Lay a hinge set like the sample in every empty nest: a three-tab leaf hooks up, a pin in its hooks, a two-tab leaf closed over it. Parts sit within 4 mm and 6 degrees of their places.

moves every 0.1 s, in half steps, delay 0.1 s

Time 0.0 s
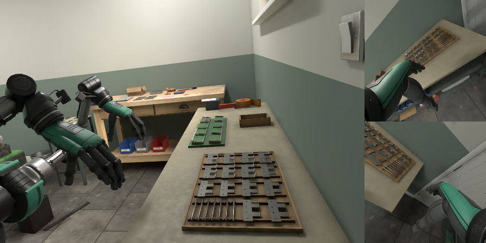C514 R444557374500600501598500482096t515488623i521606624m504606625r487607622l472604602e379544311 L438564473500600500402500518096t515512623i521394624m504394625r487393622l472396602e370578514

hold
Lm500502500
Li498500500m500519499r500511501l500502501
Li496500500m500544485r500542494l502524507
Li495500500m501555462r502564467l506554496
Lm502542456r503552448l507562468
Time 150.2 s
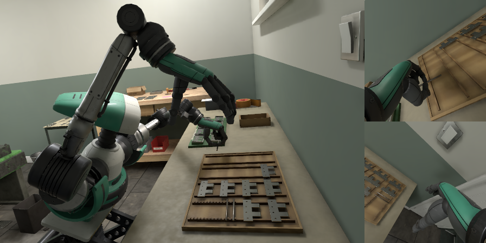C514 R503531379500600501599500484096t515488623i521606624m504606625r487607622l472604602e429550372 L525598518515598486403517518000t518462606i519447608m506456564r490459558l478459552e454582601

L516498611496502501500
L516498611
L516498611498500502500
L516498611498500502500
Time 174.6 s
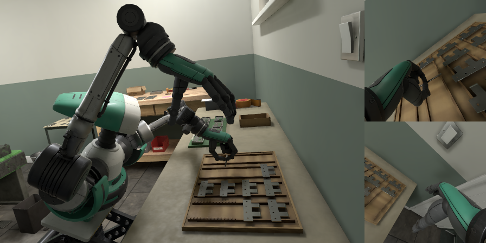C514 R503531379500600501599500484096t515488623i521606624m504606625r487607622l472604602e429550372 L527597477519598493404520518000t518462606i519446608m507455564r490458557l478459552e481570572

L510498608498500502500e444524590
L510498608e437522585
L510498608498500502500e431524578
L512500608498500502500
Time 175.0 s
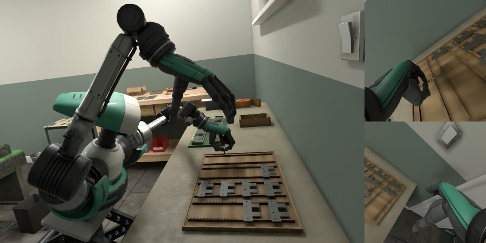C514 R503531379500600501599500484096t515488623i521606624m504606625r487607622l472604602e429550372 L529597500518598491404519518000t518462606i519446608m507455564r490458557l478459552e467576590

L512500606498500502500
L512498606498500502500
L510498608498500502500
L510498608498500502500
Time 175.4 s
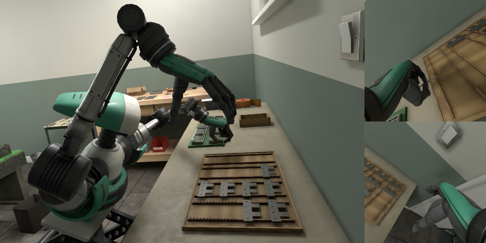C514 R503531379500600501599500484096t515488623i521606624m504606625r487607622l472604602e429550372 L531597524517598489403519517000t518462606i519446608m507455564r490458557l478459552e452582602

L512498608498500502500
L514498609498500502500
L512498608
L512498608498500500500
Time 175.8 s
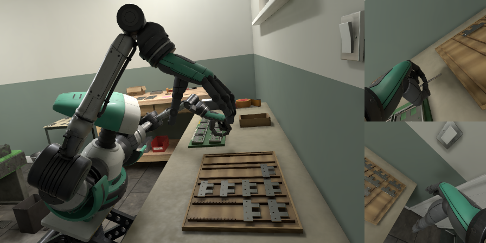C514 R503531379500600501599500484096t515488623i521606624m504606625r487607622l472604602e429550372 L533597544516598488403518517000t518462606i519446608m507455564r490458557l478459552e442585606

L512498608498500502500
L512498608498500502500
L512498608498500500500
L512498608498500500500
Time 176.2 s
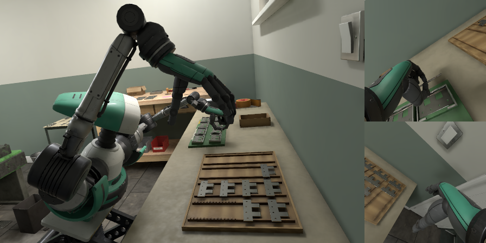C514 R503531379500600501599500484096t515488623i521606624m504606625r487607622l472604602e429550372 L536597570515598485403517518000t518462606i519446608m507455564r490458557l478459552e431588609

L510500608498500502500
L510500608
L512498608498500500500
L512498608498500500500
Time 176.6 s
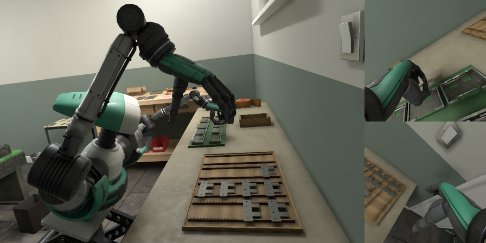C514 R503531379500600501599500484096t515488623i521606624m504606625r487607622l472604602e429550372 L537597593514598483403517518000t518462606i519446608m507455564r490458557l478459552e431588609

L512500608
L512498608500500502500
L511500598
L509502586
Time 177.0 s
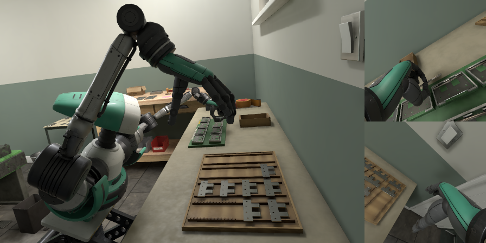C514 R503531379500600501599500484096t515488623i521606624m504606625r487607622l472604602e429550372 L539597616513597481403516518000t518462606i519446608m507455564r490458557l478459552e438586607

L507502569500500500500
L505502553e536486487
Re496498499 L503504537500498500500e524484489
L501504522500498500500
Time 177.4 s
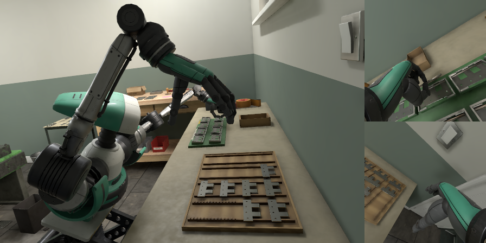C514 R503531379500600501599500484096t515488623i521606624m504606625r487607622l472604602e429549371 L541598629512597480403516518000t518462606i519446608m507455564r490458557l478459552e446583604

L500502512
hold
hold
L498498500500500500500
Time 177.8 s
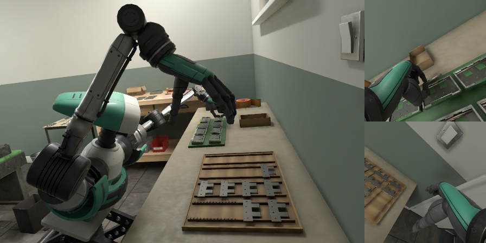C514 R503531379500600501599500484096t515488623i521606624m504606625r487607622l472604602e429549372 L541599631513597480403516518000t518462606i519446608m507455564r490458557l478459552e447583604

B500501500
B500509500
Lt501497498 B500522500
B501537499
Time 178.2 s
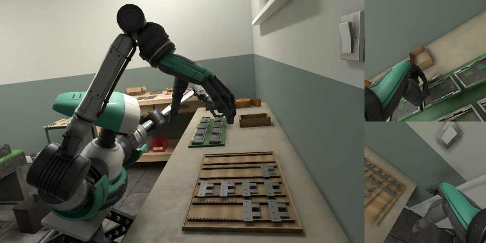C514 R503532380500600501599500484096t515488623i521606624m504606625r487607622l472604602e429549375 L541598632513597481403516518000t518462606i519446608m507455564r490458557l478459552e447583608

B501547499
B501549500
B500543500
B500532500
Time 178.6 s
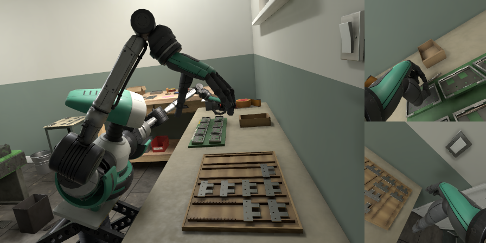C514 R507531401500600500599500484096t515488623i521606624m504606625r487607622l472604602e433549395 L545599653512597480403516517000t518463606i519447608m507455564r490458557l478459552e451583627

B500516499
L499494494500500500500
L499494492
hold
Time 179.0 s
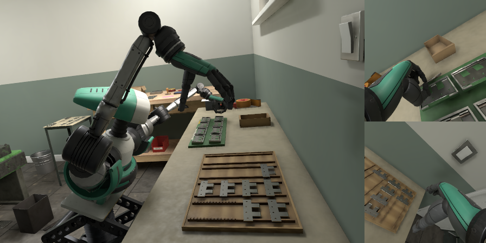C514 R508531407500600500599500484096t515488623i521606624m504606625r487607622l472604602e433549399 L546599659512597479403516518000t518463606i519447608m507455564r490458557l478459552e452583631

hold
hold
hold
hold
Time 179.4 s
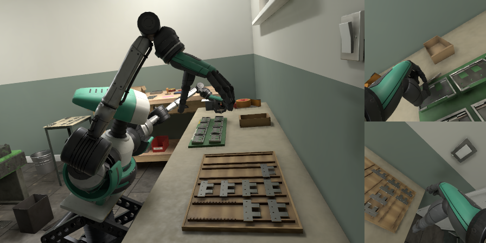C514 R508531406500600501599500484096t515488623i521606624m504606625r487607622l472604602e433549399 L546599658512597480403516518000t518463606i519447608m507455564r490458557l478459552e452583631

hold
hold
hold
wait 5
L496506499500510500500
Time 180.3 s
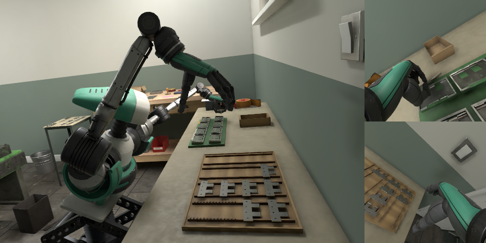C514 R508531405500600501599500484096t515488623i521606624m504606625r487607622l472604602e433549399 L546599658512597480403516518000t518463606i519447608m507455564r490458557l478459552e452583631

L492512499500520500500
L492516497498520500500
L494518497498514500500
L496522499500508500500
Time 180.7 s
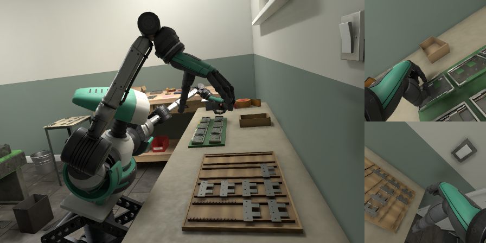C514 R508531405500600501599500484096t515488623i521606624m504606625r487607622l472604602e433549399 L545601657510597478405516528000t518463606i519447608m507455564r490458557l478459552e455583630

L498524500
L498520500
L498514500
L498508500
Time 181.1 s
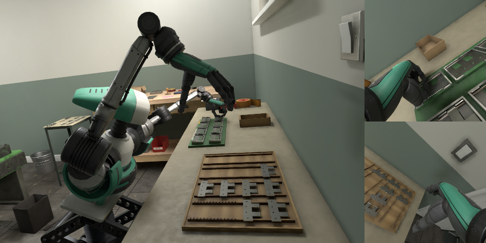C514 R508531405500600501599500484096t515488623i521606624m504606625r487607622l472604602e433549399 L544606657509597478406516531000t518463606i519447608m507455564r490458557l478459552e454584630

L500502500
hold
hold
Lt500497499i501503499
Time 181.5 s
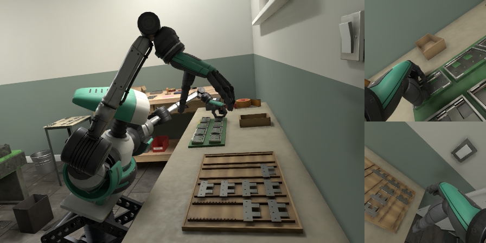C514 R508531405500600501599500484096t515488623i521606624m504606625r487607622l472604602e433549399 L544607657509597478406516531000t518463606i519447608m507455564r490458557l478459552e454584630

Lt500499500i500501500
Lt500501500i500499500
Lt500502500i499498500
Lt500503500i500497500
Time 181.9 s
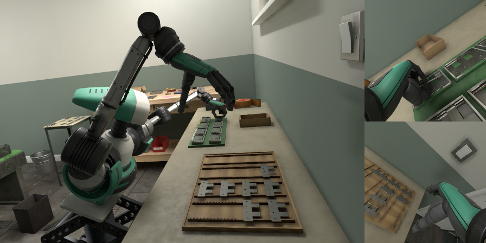C514 R508531405500600501599500484096t515488623i521606624m504606625r487607622l472604602e433549399 L544607657510597478406516531000t518463606i519447608m507455564r490458557l478459552e454584630

Lt500504500i499494500m500502503r500500502l500500502
Lt500502500m500502504r500503504l500500503
Lm500501507r500502506l500501504
Lm499500506r500501505l500500503
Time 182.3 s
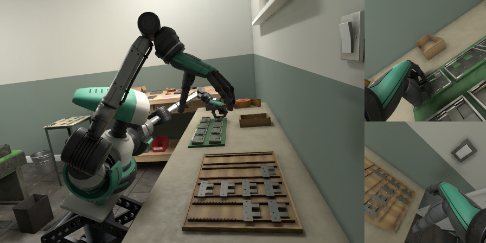C514 R508531405500600501599500484096t515488623i521606624m504606625r487607622l472604602e433549399 L544607657510597478406516531003t518466606i518441608m507457567r490459560l478459554e454584630

L505500495m499499506r500500504l500500502
L509500489m500500502l500500502
L511500491500500502500m500499502r500500502
L509500495
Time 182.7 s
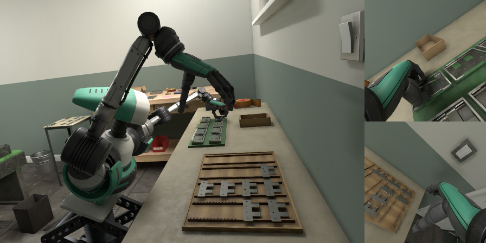C514 R508531405500600501599500484096t515488623i521606624m504606625r487607622l472604602e433549399 L545607656509597478406516531003t518466606i518440608m506457573r490460565l478459557e454584630

L504498499
L500494500l501501501
L500488500
L500484500
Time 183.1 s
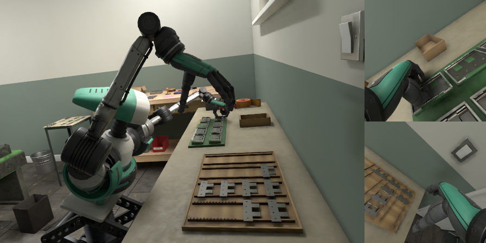C514 R508531405500600501599500484096t515488623i521606624m504606625r487607622l472604602e433549399 L547607656509597477406515531003t518466606i518440608m506456574r490460566l478460558e456584629

L500480500
L498476502
hold
L498494500
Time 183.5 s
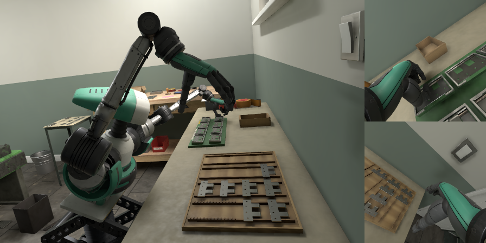C514 R508531405500600501599500484096t515488623i521606624m504606625r487607622l472604602e433549399 L546602656509597477406516531003t518466606i518440608m506456574r490460566l479461559e457582628

hold
hold
L500492500t500503500i500497499
L498484498t499508501i499492499
L497476490t499508501
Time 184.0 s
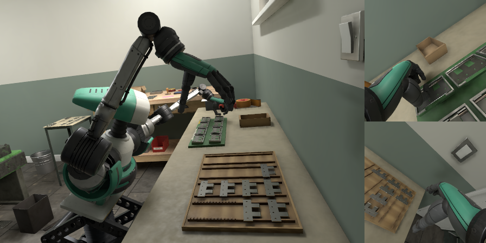C514 R508531405500600501599500484096t515488623i521606624m504606625r487607622l472604602e433549399 L546602656509597477406515531004t518467606i518439608m506456574r490460566l479461559e458582628

L495472479
L490472456t500502499
L484478433
L479486413
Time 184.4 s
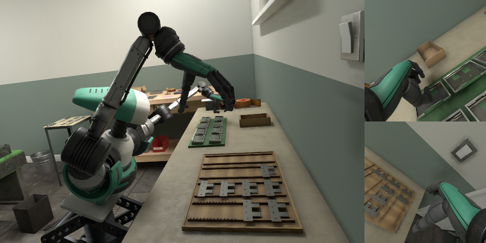C514 R508531405500600501599500484096t515488623i521606624m504606625r487607622l472604602e433549399 L545596649509597478406515531016t517475606i517432607m506456574r490460566l479461559e451584631

L475494398
L472498387500500500500
L472500386500498502500
L474500388500498502500
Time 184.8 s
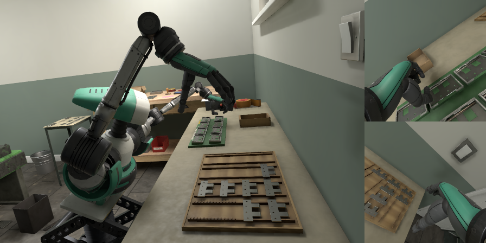C514 R508531405500600501599500484096t515488623i521606624m504606625r487607622l472604602e433549399 L540594627509597479406515530016t517475606i517432607m506456574r490460566l479461559e438587635

L474500390502500502500
L474500390502500502500e487506504
L474500390e498506502
L474500390502498502500
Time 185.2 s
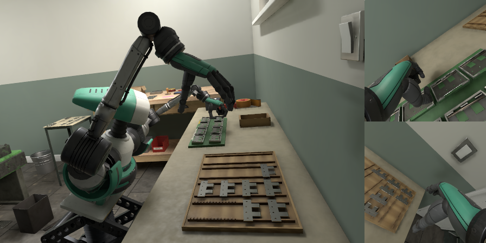C514 R508531405500600501599500484096t515488623i521606624m504606625r487607622l472604602e433549399 L536594607508598481405513529016t517475606i517432607m506456574r490460566l479461559e435587636

L474500390
L474500390502498502500
L474498390504498502500
L476500392
